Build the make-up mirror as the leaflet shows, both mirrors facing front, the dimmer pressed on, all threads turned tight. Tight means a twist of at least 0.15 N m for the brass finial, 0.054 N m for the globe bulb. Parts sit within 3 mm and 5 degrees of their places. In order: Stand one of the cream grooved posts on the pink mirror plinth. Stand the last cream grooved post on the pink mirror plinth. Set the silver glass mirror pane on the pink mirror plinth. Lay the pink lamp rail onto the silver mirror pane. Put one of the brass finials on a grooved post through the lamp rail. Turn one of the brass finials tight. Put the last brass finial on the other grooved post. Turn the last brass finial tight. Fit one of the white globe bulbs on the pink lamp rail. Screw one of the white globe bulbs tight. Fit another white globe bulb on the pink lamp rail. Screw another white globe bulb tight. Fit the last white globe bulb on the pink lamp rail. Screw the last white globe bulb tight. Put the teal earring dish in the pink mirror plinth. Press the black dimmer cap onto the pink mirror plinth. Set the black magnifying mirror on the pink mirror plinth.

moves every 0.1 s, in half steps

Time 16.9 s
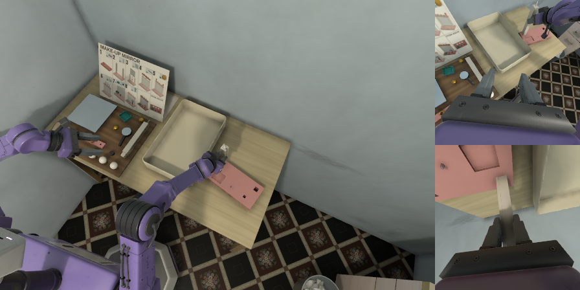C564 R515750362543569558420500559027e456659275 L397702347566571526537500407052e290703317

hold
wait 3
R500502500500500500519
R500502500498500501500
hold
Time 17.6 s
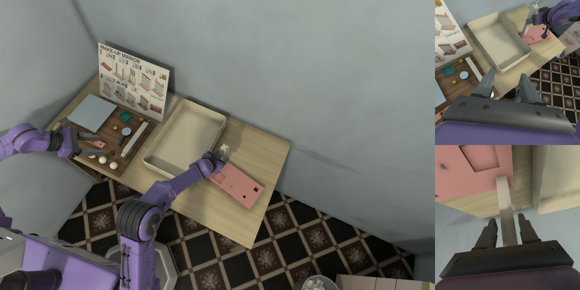C564 R515750362543570558420500559046e456659275 L397702347566571526537500407052e290703317

hold
hold
hold
hold
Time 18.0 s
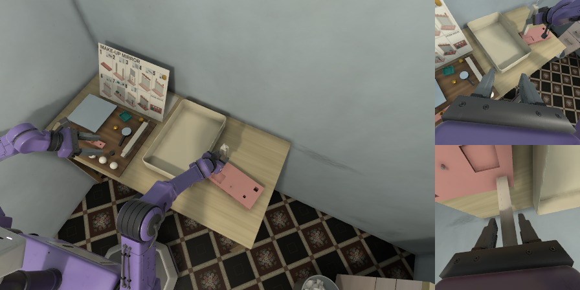C564 R515750362543570557420500559046e456659275 L397702347566571526537500407052e290703317

R499494496 L500512506500496500500
R494488489 L498524513499488503503
R485480480500498500500 L496548527499480503500
R474476473498498501500 L494568538497472503504
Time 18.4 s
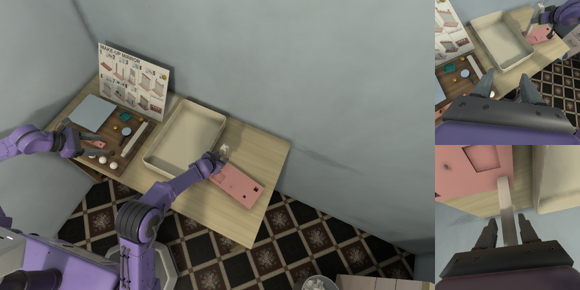C564 R515749361543570557420500559046e455657274 L397704349564571528540500408055e289704317

R460484469493494505500 L492592551499462503500
R445498468486488509500 L492608562499456503500
R424522471479478514500 L491622567499454503500
R409538476472470518500 L494626570499454503500
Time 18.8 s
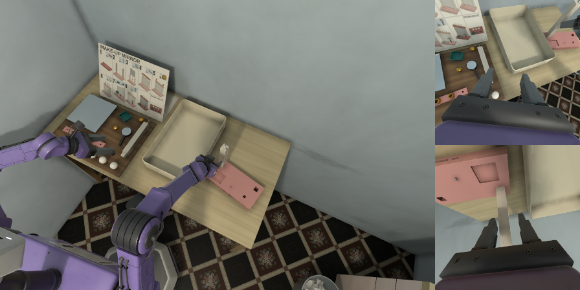C564 R505748355536575555416501554046e459652267 L396723360554573543562500422058e289708317

R390542483469458521500 L494626570501454502500e515542514
R379528487471450525500 L494626570502456499500
R378500489477440525500 L495626565504458499500
R385468491486436526500 L496622563506462498500
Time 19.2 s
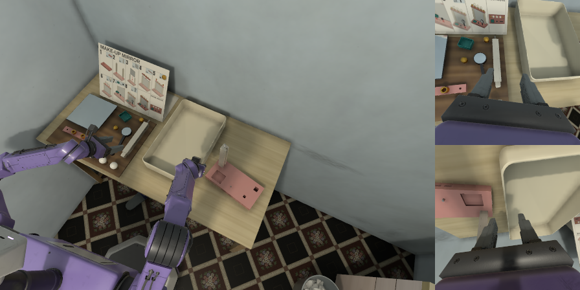C564 R485753352511587548404496529046e479653260 L395745372540573555581500441058e292715319

R404432493495434523500 L499610553506468498500
R425408492505436520500 L499594547504474499500
R456388490513438514500 L501570534504482499500
R482380485518444511500 L502546523502488499500e516526505
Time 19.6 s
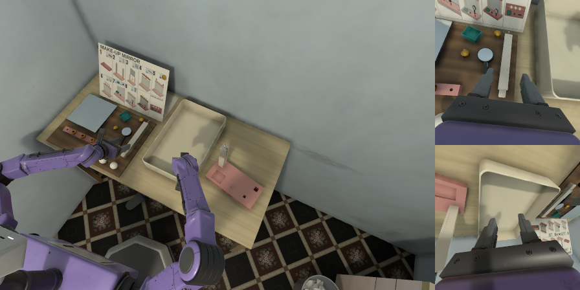C564 R471742351486588546401486495046e499660249 L395761380532571563589500454058e297721322

R510376480523450507500e578548426 L501524510
R531380474526458502500e568548426 L501508504
R548388468529464498500 L500504500500498500500
R560396466528470495500 L500500500
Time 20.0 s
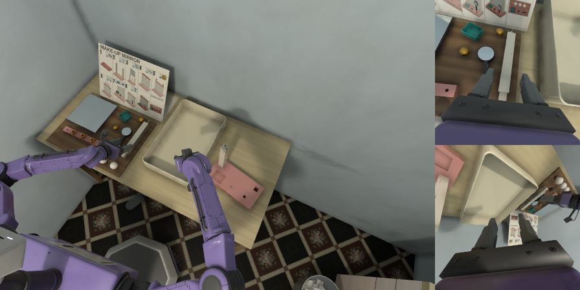C564 R474718346468579552408488462046e511668236 L395766382530571564591500458058e299724322

R562410466525476493500
R558426467521480495500
R544448474517486494500
R532466483511492496500
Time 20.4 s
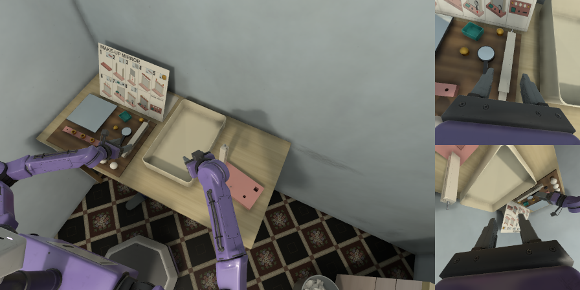C564 R483705341463573558414496450046e517674226 L395766382529571564591500458058e299724322

R518482492
R508492497
hold
R500500500500500500500
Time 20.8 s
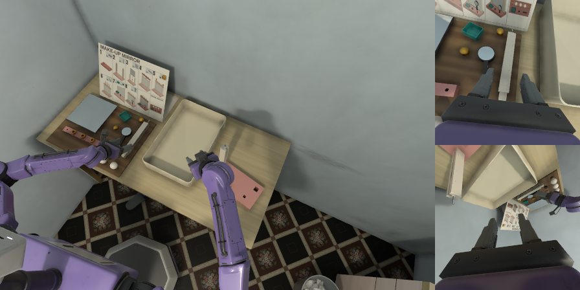C564 R486702339463571560415499448046e517675224 L395766382529571564591500458058e299724322

hold
L500500500
L501506502
L502514506
L503528509
L505536513
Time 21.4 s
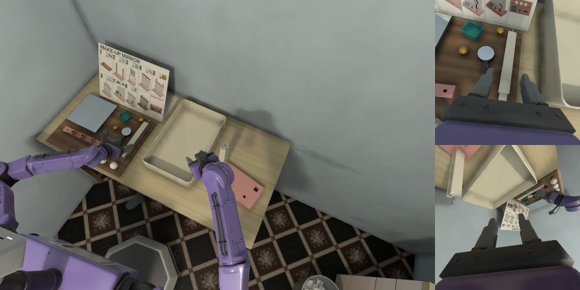C564 R486702339463571560415499448046e517675224 L395768383529571564591500459058e299725322

L508544516
L508546518
L508544516
L506536513
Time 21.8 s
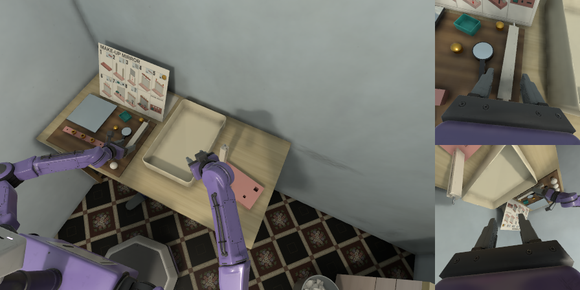C564 R486702339463571560415499448046e517675224 L396775386529571564591500458058e302728323

L503526509
L502518506
hold
hold
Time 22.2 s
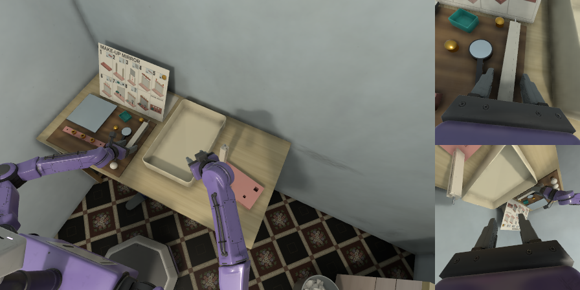C564 R486702339463571560415499448046e517675224 L397780387529571564591500458058e303729323

L500500500
L500500500500500500460
L500500500500500500460
L500500500500500500460
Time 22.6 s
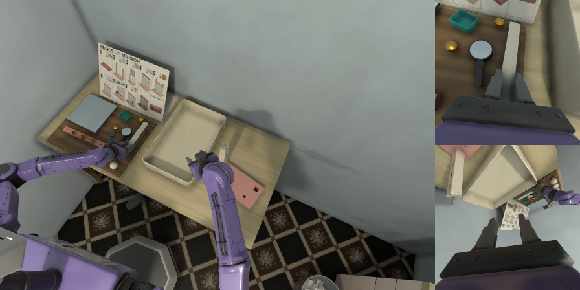C564 R486702339463571560415499448046e517675224 L397779387529571564591500458027e303729323

L500504500500500500473
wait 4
L500496500
L500486500
L500468500
L502448499500502500500
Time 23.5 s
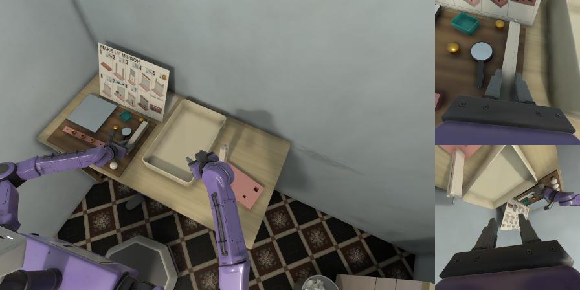C564 R486702339463571560415499448046e517675224 L397777387529571564591500458027e303728323

R499502498503496501500 L508428493501510497500
R499506496505492502500 L518412485503522497500
R500514494510484505500 L536406469506542494500e476476491
R501522491515478506503 L556406453509560490500
